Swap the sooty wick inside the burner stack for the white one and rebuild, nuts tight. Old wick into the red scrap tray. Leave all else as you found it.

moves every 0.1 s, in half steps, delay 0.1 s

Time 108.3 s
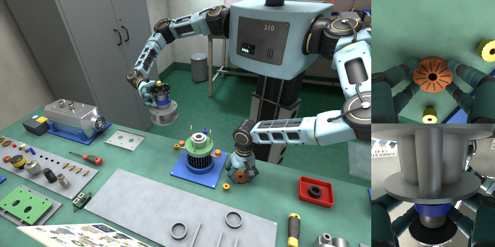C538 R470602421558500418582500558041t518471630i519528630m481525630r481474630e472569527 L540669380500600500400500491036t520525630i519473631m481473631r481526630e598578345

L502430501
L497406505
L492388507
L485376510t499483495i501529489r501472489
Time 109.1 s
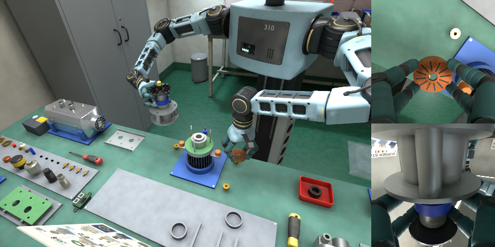C538 R470602421558500418582500558041t518471630i519528630m481525630r481474630e472569527 L536637382499600500400499490036t520526630i519473631m481473631r481526631e600565342

L437390538501502498500
L417414549i501528490m501528489r501473490
L398444557
L388470563
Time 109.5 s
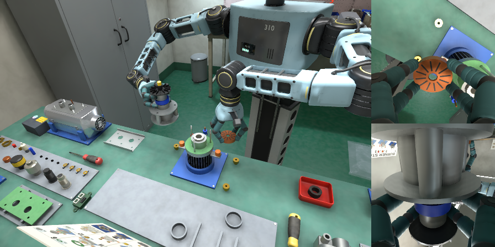C538 R470602421558500418582500558041t518471630i519528630m481525630r481474630e472569527 L525620388500600500400500491036t520526630i519473631m481473631r481526631e590558344

L390494564
L397514559501500503500
L423532546
L455546527i501528489m501528489r501473489
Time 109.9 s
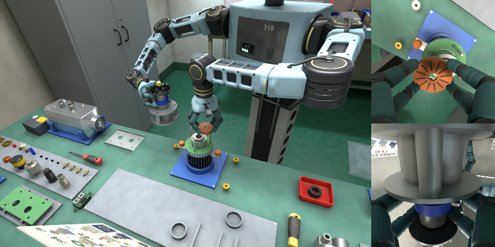C538 R469602421558500418582500558041t518471630i519528630m481525630r481474630e472569527 L507620398501600500400501491036t520526630i519473631m481473631r481526631e571557353

L482544511i501528489m501528489r501473489
L498530503i501528489m501528489r501473489
L503514499i501528489m501529488r501473489
Li501528489m501529488r501472489
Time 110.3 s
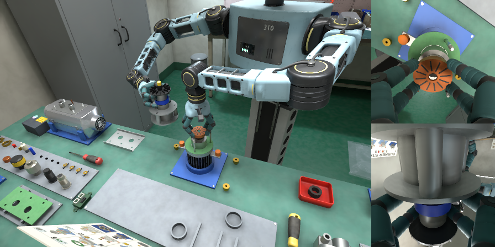C538 R470602421558500418582500558041t518471630i519528630m481525630r481474630e472569527 L503626400501600500400501491036t520526630i519473631m481473631r481526630e566561357

Li501528489m501529489r501472489
Lt499483495i501529489m501529489r501472489
L504500500i502529489m502529489r502472489
L504508498i502529489m502529489r502472489
L504516498i502528489m502529489r502472489
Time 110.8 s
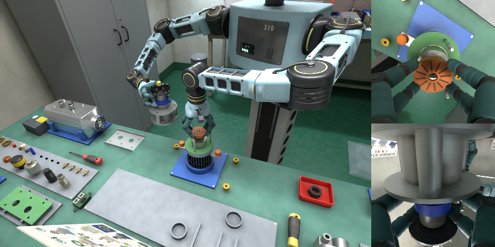C538 R470602421558500418582500558041t518471630i519528630m481525630r481474630e472569527 L503627400500600500400500491036t520526630i519473631m481473631r481526631e566561357

L502522497i502528489m502528489r502472489
L503524499t499484495i502528489m502528489r502473489
L503518499i502528489m502528489r502473489
Li502528489m502528489r502473489
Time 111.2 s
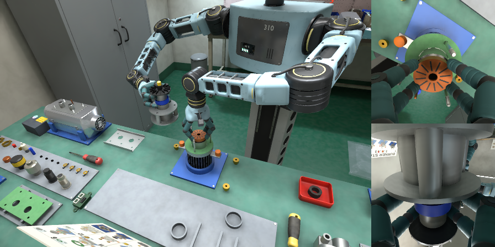C538 R470602421558500418582500558041t518471630i519528630m481525630r481474630e472569527 L503630400500600500400500491036t520526630i519473631m481473631r481526630e566563358

Li502529488m502529488r502472489
Lt498483495i502529488m502529488r502472489
Li502529489m502529488r502471489
Li502529488m502530488r502471488
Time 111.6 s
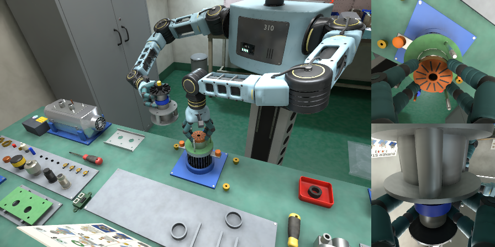C538 R470602421558500418582500558041t518471630i519528630m481525630r481474630e472569527 L503631400500600500400500491036t519526630i519473630m481473631r481526631e566563358

Lt500491498i501516496m501516496r501485496
Lt501500500i500499500m500501500r500501500
Lt500502500i500498500m500498500r500502500
Lt500503500i500496500m500496500r500503500
Lt500505500i500495500m500495500r500505500
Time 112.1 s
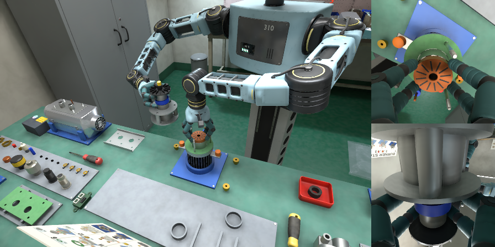C538 R470602421558500418582500558041t518471630i519528630m481525630r481474630e472569527 L503631400500600500400500491040t519528631i519471631m481472631r481529631e566563358

Lt499506500i500494500m500494500r500505500
Lt499504500i500497500m500496500
Lm500498500
hold
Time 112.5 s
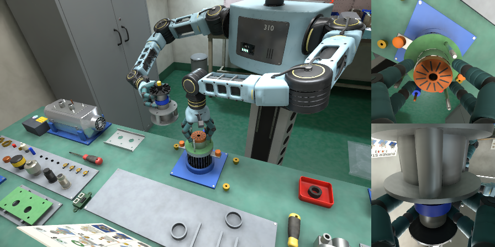C538 R470602421558500418582500558041t518471630i519528630m481525630r481474630e472569527 L503631400500600500400500491052t518534631i519466631m481466631r481534631e566563358

hold
L503476502t500495500i500505500m500505500r500495500
L506452501
L510432494m500505500
L521430480500498500500t500496500i500504500m500505500r500495500
L539448451t500499500i500501500m500501500r500499500
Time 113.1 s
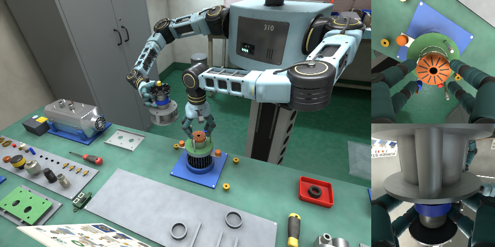C538 R470602421558500418582500558041t518471630i519528630m481525630r481474630e472569527 L503625400500600500400500491043t518530631i519470631m481470631r481530631e566561357

R509496496 L561474422t500489498i500517496m500517496r500483496
R533496482 L575496400500498500500t500498500i500503500m500503500r500498500e594490443
R562496464 L580514392500494500500t500486496i500521493m500521493r500479493e604496447
R590498448 L578536395502484501500t500503502i500495502m500495502r500505502
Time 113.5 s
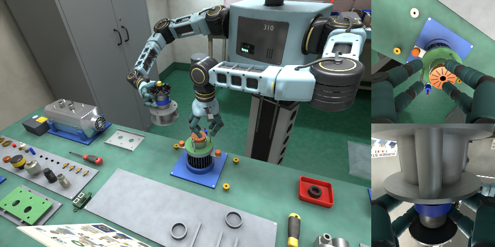C538 R471602421558500418582500558041t518471630i519528630m481525630r481474630e472569527 L510619389499600500400499490027t518522630i519480629m481480630r481520629e576558349

R610498436 L572556405504474500500t500505502m500493502r500507502
R620498431 L560576424504466500500
R622498431e492526458 L545586441504460500500
R605504440e492526454 L535594458506456501500
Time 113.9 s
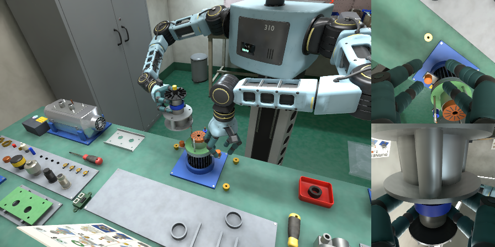C538 R486602410558500418582500558041t518471630i519528630m481525630r481474630e471572524 L521627373498600502402499478032t518525631i519477631m481477631r481523631e592560343

R584510454e493524459 L529596466505454503500
R555510472 L526602471505454503500
Rt500526491i500463483m500467485 L523606476505458503500
L516600484503470502500
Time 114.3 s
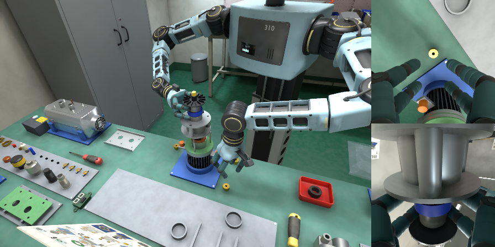C538 R501604401558500418582500558041t518471630i519528630m481525630r481474630e470576518 L526643366497600505411500454035t518526631i519475631m481475631r481525631e598567342

L510586490502482501500
L506556497
L504528500499496502500
L503510502
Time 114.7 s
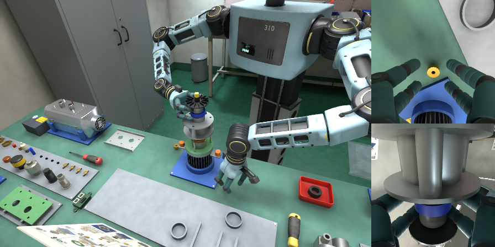C538 R502605401558500418582500558041t518471630i519528630m481525630r481474630e470576517 L528658364496600507418501443035t518526631i519475631m481475631r481525631e599573344

hold
hold
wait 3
L499498502
hold
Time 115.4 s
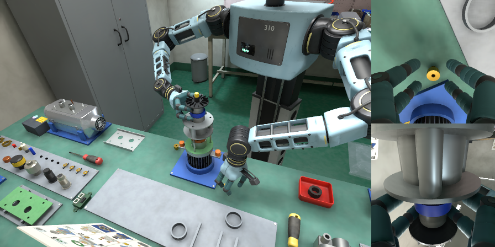C538 R502605401558500418582500558041t518471630i519528630m481525630r481474630e470576517 L528659364495600506418500442035t518526631i519475631m481475631r481525631e599574344

hold
L501498503
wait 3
R503500502500502500500
R503504502
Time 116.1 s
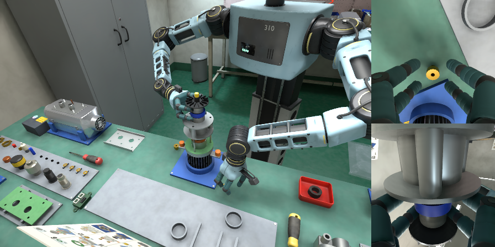C538 R502605401558500418582500558041t518471630i519528630m481525630r481474630e470576517 L528659364495600506418500442035t518526631i519475631m481475631r481525631e599574344

R502506501
R502508501498502499500
R502508501
R503510502
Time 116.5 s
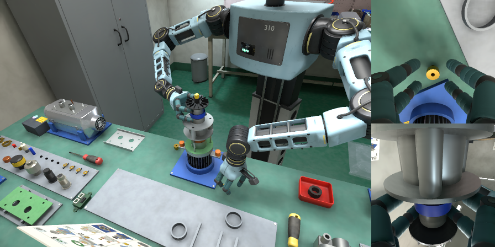C538 R502606401557500418582500557041t518471630i519528630m481525630r481474630e470577517 L528659364495600506418500442035t518526631i519475631m481475631r481525631e599574344

R503510502
R503508502
hold
hold
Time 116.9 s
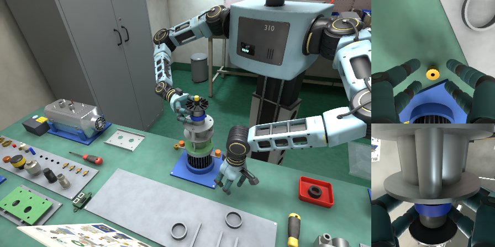C538 R502608401557499418582500557041t518471630i519528630m481525630r481474630e471578517 L528659364495600506418500442035t518526631i519475631m481475631r481525631e599574344

hold
R503514502
R503530502
R502542501
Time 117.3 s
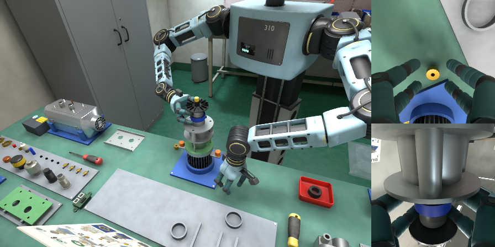C538 R502610401557500418582500557041t518471630i519528630m481525630r481474630e471579517 L528659364495600506418500442035t518526631i519475631m481475631r481525631e599574344

R501546503501500503500
R501546503
R503544502
R503536502
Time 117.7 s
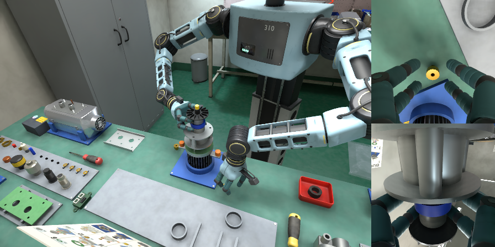C538 R502617401557500418582500557041t519471630i519528630m481525630r481474630e472582515 L528659364495600506418500442035t518526631i519475631m481475631r481525631e599574344

R503528502
R502516501
hold
hold
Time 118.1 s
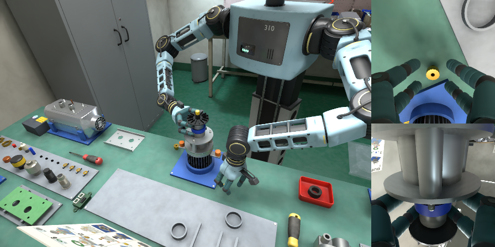C538 R502622401557500418582500557041t519471630i519528630m481525630r481474630e473585514 L528659364495600506418500442035t518526631i519475631m481475631r481525631e599574344

hold
R503500502t500520494i500471489m500474490r500527489 L503518502
Rt500507499i500489498m500491498r500510498 L503538502
Rt500499500i500501500m500501500r500499500 L503548502
Rt500497500i500503500m500503500r500497500 L502544504
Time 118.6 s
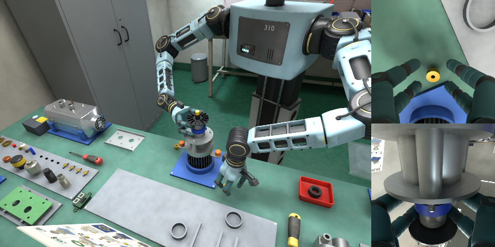C538 R502622401557500417583500557042t519470630i519529630m481525630r481474630e473585514 L528662364495600506418500442035t518526631i519475631m481475631r481525631e598575345

Rt500496500i500505500m500505500r500496500 L502530501
R502500501t500487500i500514500m500517500r500484500 Le489502503
Rt500487500i500512500m500515501 L502504501
Rt500493500i500508500r500490500
